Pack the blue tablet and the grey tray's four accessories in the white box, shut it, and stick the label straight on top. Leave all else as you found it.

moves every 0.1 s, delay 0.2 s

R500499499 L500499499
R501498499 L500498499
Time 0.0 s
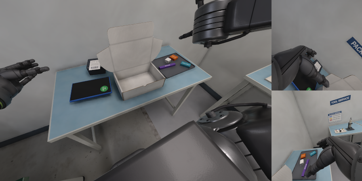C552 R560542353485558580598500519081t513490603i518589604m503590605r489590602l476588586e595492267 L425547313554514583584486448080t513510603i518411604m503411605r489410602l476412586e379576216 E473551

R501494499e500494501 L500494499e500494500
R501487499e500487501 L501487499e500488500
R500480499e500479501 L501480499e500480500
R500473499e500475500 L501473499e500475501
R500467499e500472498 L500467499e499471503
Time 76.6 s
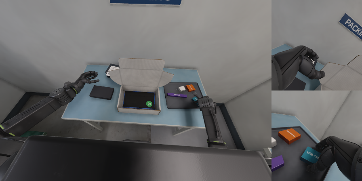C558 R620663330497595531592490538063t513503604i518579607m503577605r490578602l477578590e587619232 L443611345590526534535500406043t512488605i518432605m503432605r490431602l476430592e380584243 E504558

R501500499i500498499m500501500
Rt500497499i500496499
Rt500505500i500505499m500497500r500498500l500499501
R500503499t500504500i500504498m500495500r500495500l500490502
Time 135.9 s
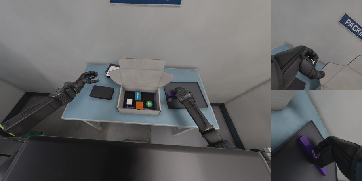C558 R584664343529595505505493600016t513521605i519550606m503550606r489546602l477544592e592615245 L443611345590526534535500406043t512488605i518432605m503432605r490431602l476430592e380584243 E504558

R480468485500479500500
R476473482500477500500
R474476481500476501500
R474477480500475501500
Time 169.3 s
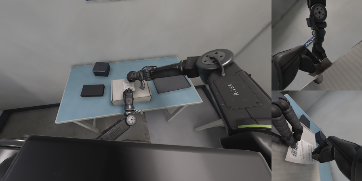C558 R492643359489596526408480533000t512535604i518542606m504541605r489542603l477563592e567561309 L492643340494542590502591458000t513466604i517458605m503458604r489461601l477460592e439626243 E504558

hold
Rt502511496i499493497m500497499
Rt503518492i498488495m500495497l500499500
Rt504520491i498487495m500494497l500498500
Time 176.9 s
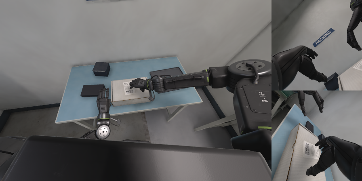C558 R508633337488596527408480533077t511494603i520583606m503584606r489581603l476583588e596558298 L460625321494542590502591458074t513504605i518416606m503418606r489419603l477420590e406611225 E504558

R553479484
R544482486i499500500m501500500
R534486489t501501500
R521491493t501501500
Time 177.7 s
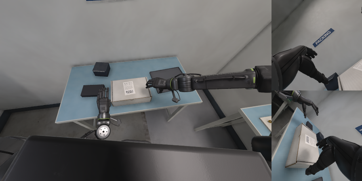C558 R530625331488596527408480533077t512495604i518584606m504584606r490584602l476584588e611545285 L460625321494542590502591458076t513505605i518416605m503417606r489416602l477416588e406611225 E504558

hold
hold
hold
hold
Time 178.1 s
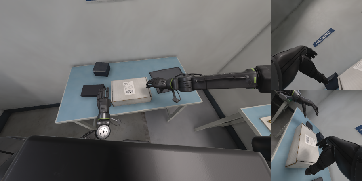C558 R530625331488596527408479533077t512495604i518584606m504584606r490584602l476584588e612546284 L460625321494542590502591458076t513505605i518416605m503417606r489416602l477416588e406611225 E504558

hold
hold
hold
hold
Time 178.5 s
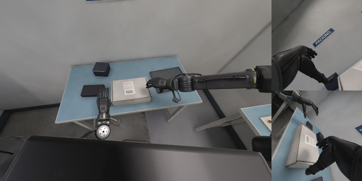C558 R530625331488596527408479533077t512495604i518584606m504584606r490584602l476584588e612546284 L460625321494542590502591458076t513505605i518416605m503417606r489416602l477416588e406611225 E504558

done
